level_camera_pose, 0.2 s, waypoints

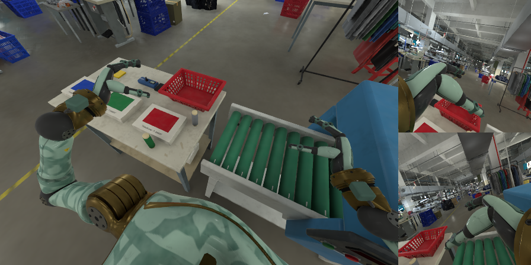R 277 298 193, -61 30 74, 68 -29 68, 81, tips 13 -10 103, 18 89 104, 3 90 105. L -153 217 312, 85 29 44, 33 35 -88, 81, tips 13 10 103, 18 -89 104, 3 -89 105. Camera 1437, 0 84 55, 100 0 0
R569574298439530574568471568081t500500500i500500500m500500500 L462554328585529544533535412081t500500500i500500500m500500500

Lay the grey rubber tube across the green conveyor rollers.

R569574298439529574568471568081 L464555331584534543533532411066t500489501i500513501m500512500
